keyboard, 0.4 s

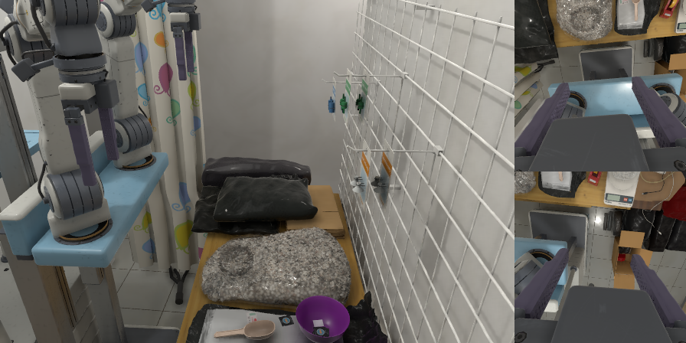R -250 273 565, 0 100 0, -6 0 -100, 80. L -177 216 985, 0 100 0, -6 0 -100, 80. Camera 918, 0 45 89, 100 0 0

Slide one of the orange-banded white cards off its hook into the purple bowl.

R> f35 L> f35
